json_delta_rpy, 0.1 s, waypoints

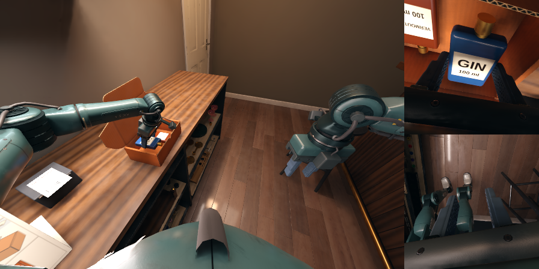R 345 -251 1086, 1 0 -100, 0 -100 0, 40. L 553 270 980, 8 35 -93, -98 21 0, 64. Base. Head 3 42. Camera 113 4 1421, 74 4 -67, 5 -100 0

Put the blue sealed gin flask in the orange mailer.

{"right": {"position": {"x": -0.3, "y": 0.2, "z": -0.1}, "rotation": {"roll": -0.1, "pitch": 0.2, "yaw": 0.3}}, "left": {"position": {"x": -0.4, "y": 1.4, "z": -46.8}, "rotation": {"roll": -0.1, "pitch": -0.2, "yaw": 0.0}, "grip": 0.54}, "base": {"forward": 0.1, "left": 0.0, "turn_left": 0.0}, "head": {"pan": 0.0, "tilt": -0.1}}
